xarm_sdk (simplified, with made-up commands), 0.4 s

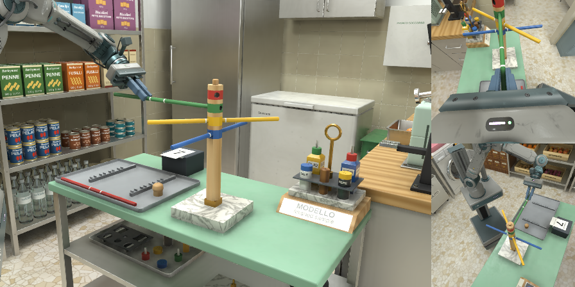R 569 210 318, 42 -67 -61, -85 -52 -1, 11. Base. Camera 261 -908 482, 42 87 -26, 90 -43 2
arm.set_servo_cartesian([569.5, 209.9, 318.4, -179.4, -52.1, -59.0])
arm.set_gripper_position(83)
base.move(0.0, 0.0, 0.0)

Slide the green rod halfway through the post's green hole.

arm.set_servo_cartesian([578.2, 195.1, 318.8, -179.4, -52.1, -58.9])
arm.set_gripper_position(62)
